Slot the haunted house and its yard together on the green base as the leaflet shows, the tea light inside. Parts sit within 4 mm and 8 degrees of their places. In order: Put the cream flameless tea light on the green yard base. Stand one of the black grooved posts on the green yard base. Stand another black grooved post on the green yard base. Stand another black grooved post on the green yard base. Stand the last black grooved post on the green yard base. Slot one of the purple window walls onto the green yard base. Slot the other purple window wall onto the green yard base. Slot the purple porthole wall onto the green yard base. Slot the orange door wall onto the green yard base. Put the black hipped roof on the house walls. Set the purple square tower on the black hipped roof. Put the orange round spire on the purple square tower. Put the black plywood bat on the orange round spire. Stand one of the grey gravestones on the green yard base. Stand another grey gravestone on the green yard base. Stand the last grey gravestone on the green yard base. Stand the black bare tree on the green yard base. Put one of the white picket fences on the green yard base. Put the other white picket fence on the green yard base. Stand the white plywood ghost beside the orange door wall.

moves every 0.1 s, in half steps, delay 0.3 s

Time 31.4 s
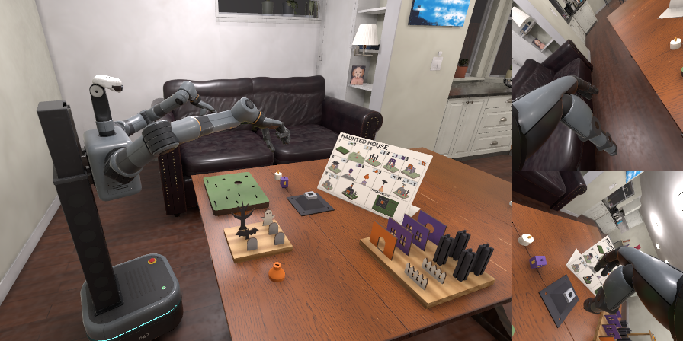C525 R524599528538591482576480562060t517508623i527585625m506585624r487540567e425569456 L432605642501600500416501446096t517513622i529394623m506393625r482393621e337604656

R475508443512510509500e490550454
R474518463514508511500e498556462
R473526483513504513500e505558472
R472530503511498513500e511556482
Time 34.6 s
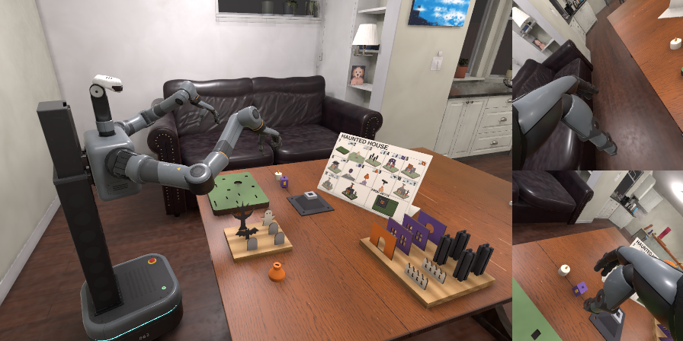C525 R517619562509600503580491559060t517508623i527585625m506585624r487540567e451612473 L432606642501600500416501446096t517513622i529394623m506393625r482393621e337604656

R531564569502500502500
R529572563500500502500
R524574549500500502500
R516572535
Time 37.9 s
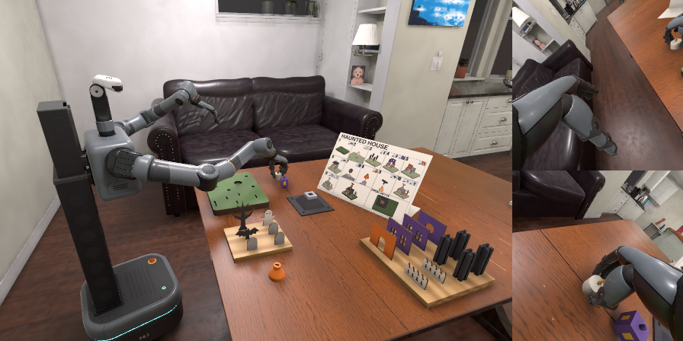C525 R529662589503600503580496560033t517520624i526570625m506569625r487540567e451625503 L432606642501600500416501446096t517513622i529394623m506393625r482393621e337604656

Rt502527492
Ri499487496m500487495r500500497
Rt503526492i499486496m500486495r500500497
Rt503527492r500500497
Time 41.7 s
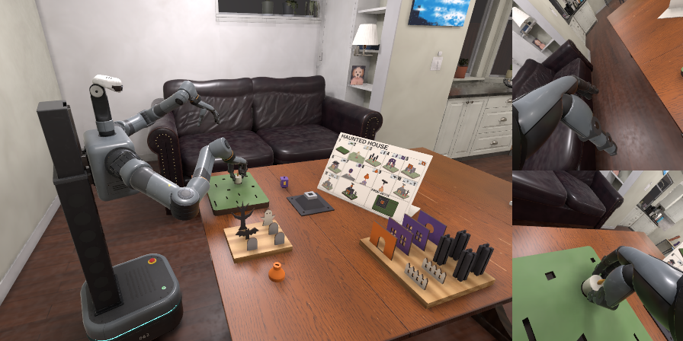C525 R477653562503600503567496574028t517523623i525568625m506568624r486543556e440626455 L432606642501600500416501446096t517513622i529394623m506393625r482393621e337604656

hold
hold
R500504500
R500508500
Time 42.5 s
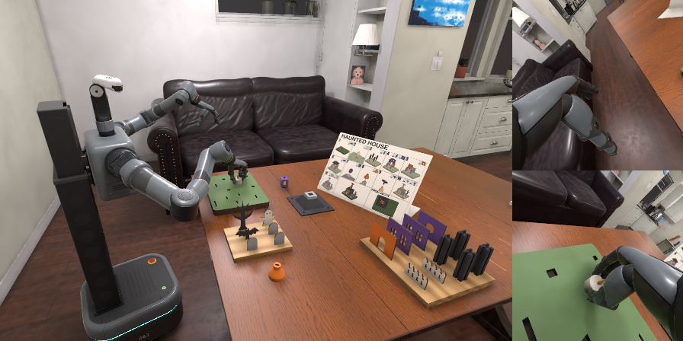C525 R477657562503600503567496574028t517523623i525568625m506568624r486543556e440627455 L432606642501600500416501446096t517513622i529394623m506393625r482393621e337604656

hold
Rt503519496i499490498m500490497
R500500500t500499500i500499500m500499500
Ri500501500m500501500
Rt500499500i500502500m500502500
R500500498t500499500i500502500m500502500
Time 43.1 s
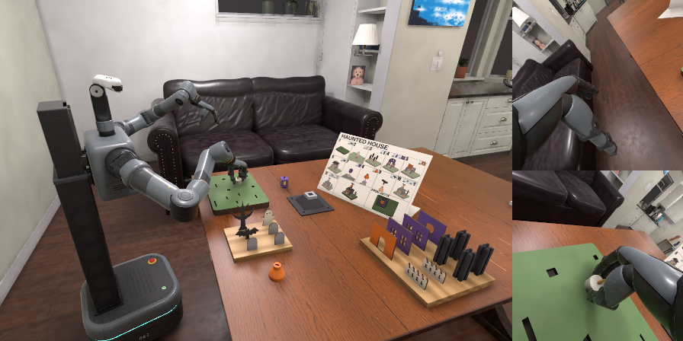C525 R477657562503600503567496574029t517523623i525569625m506569625r486543556e439628455 L432606642501600500416501446096t517513622i529394623m506393625r482393621e337604656

R500496498t500498500i500503500m500503500
R500486500t500493500i501508500m500508500r500499504e504486500
R498474500t500489500i501512500m500512500r500498506
R498456494500506500500t500492500i501509500m500509500r500498507
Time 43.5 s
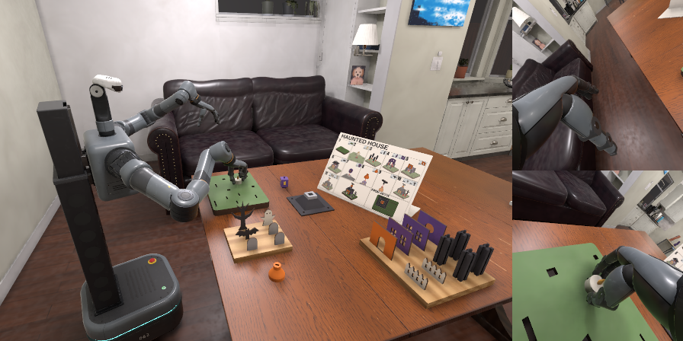C525 R477657561503600503567496574035t517520624i526571625m506571625r486543556e439628455 L432606642501600500416501446096t517513622i529394623m506393625r482393621e337604656

R501440482500514500500r500499505
R502436456500520500500r500500504
R503440426500526500500
R504452406500528502500
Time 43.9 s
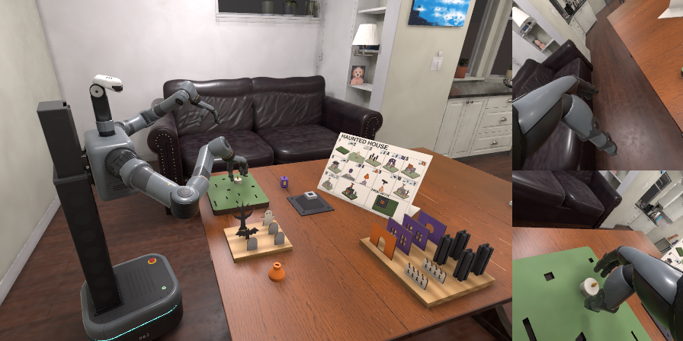C525 R477650561503600503569496572055t517511624i527583625m506582625r487540563e440625455 L432606642501600500416501446096t517513622i529394623m506393625r482393621e337604656

R505460398498526502500r500500501
R505466398498522500500e437458431
R504470400498522500500e442504447
R507474398498522500500e448546458
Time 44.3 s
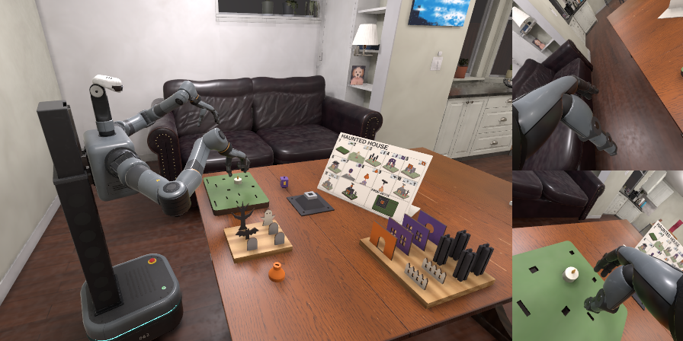C525 R478638544503600503581496558056t517510624i527583625m506583625r487541566e435615445 L432606641501600500416501446096t517513622i529394623m506393625r482393621e337604656

R509478396500522500500e453562472
R509480392498522500500
R507480390498520500500
R507482390498520502500
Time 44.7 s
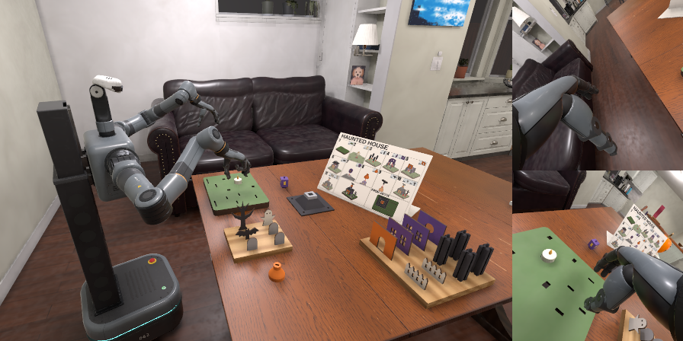C525 R479631523505600502590495544056t517510624i527583625m506583625r487540567e422615433 L432606642501600500416501446096t517513622i529394623m506393625r482393621e337605656

R509484390498520502500
R509486390498520500500
R507486388498522500500
R507486386498522502500
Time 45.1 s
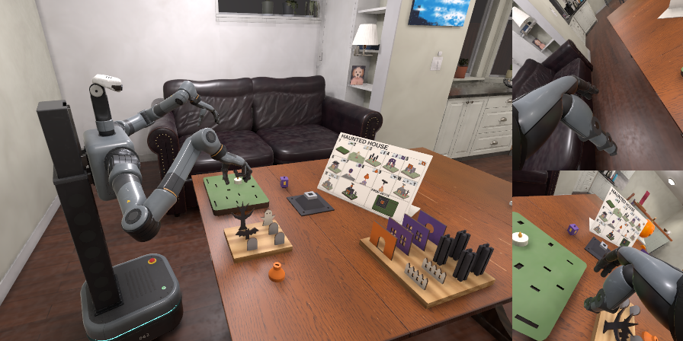C525 R480627500505600502595495530056t517510624i527583625m506583625r487540567e412628429 L432606642501600500416501446096t517513622i529394623m506393625r482393621e337604656

R509488388498520502500
R509488388498520502500e472510491
R507488388498520500500e474506491
R507490388498520500500e478506493
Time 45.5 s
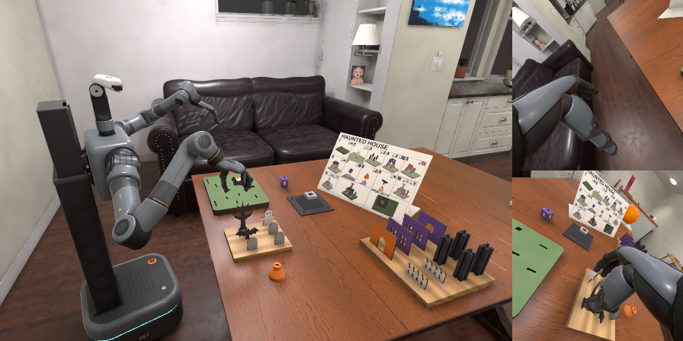C525 R482624476505600501599495516056t517510624i527583625m506583625r487540567e405636428 L432606642501600500416501446096t517513622i529394623m506393625r482393621e337604656

R507490388500520500500e482502495
R507490390500520500500
R507490390498520500500
R507492390498520500500
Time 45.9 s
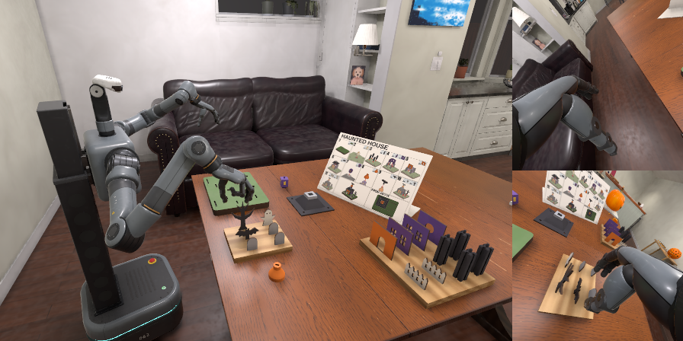C525 R483621452504600500600496501056t517510624i527583625m506583625r487540567e399638426 L432606642501600500416501446096t517513622i529394623m506393625r482393621e337604656

R507492390498520500500
R507492390498520500500
R507490392498520500500
R507490390498520500500e500474490
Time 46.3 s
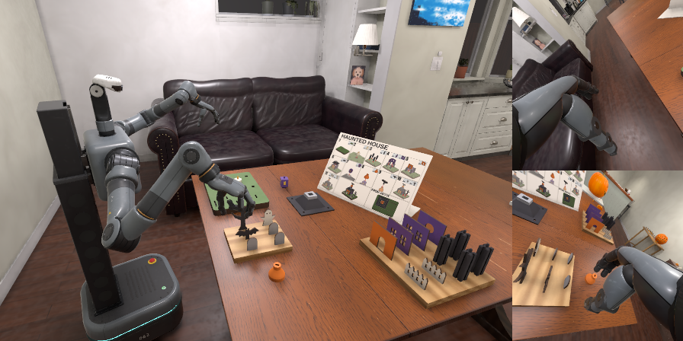C525 R484619429504600499599496487056t517510624i527583625m506583625r487540567e397637425 L432606642501600500416501446096t517513622i529394623m506393625r482393621e337604656

R507492392500520500500e502470490
R509492392498522500500e506468492
R509492390498522498500e512464493
R507492390498522498500e512460493
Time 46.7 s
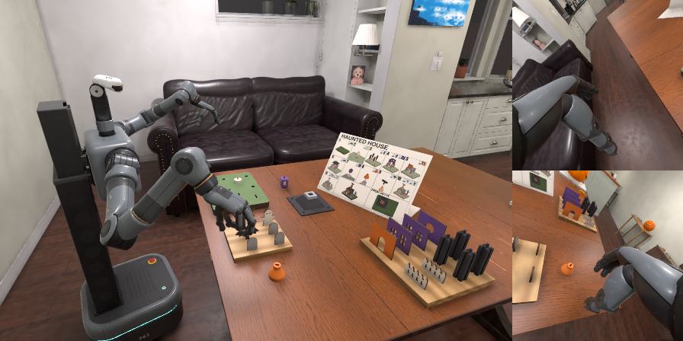C525 R486617405504600499596496473056t517510624i527583625m506583625r487540567e397633424 L432606642501600500416501446096t517513622i529394623m506393625r482393621e337604656

R507494390498524500500
R507494398498522500500
R508494406498522498500
R508494420498522498500
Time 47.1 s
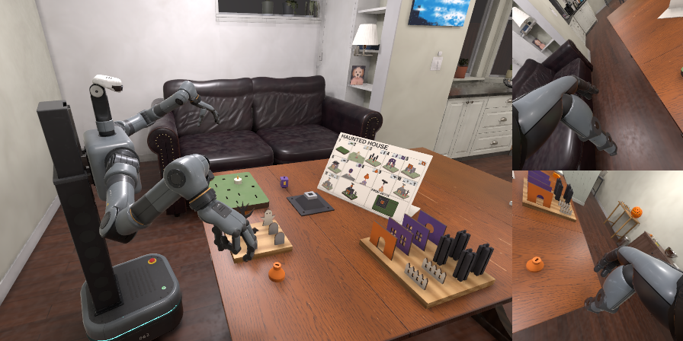C525 R487616382503600499590496458056t517510624i527583625m506583625r487540567e399625422 L432606642501600500416501446096t517513622i529394623m506393625r482393621e337604656

R505494430496520500500
R504496446496520500500
R504498460498520498500
R503498478
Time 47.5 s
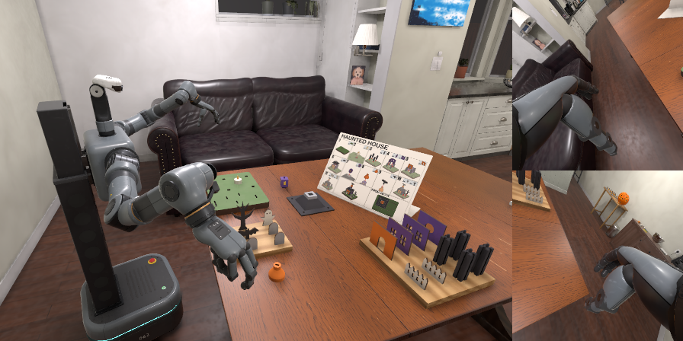C525 R488615363503600498582497444056t517510624i527583625m506583625r487540567e405614423 L432606641501600500416501446096t517513622i529394623m506393625r482393621e337604656

R502498492498504500500
hold
hold
R500498500
